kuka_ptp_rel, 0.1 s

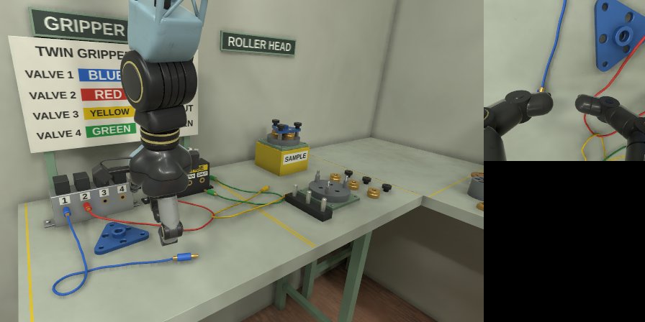R joints -10 59 -15 103 23 13 19, 737 -55 67, 13 -13 -98, 77 -61 19, 24, tips 0 -25 158, 30 125 157, 0 23 161, -30 123 159. Torso joints 743. Camera 417 326 369, 37 -87 -33, -91 -41 5

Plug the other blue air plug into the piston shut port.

PTP_REL {A1 -0.85, A2 0.07, A3 -0.60, A4 1.13, A5 1.59, A6 -0.64, A7 2.21}
GRIP(24.4)
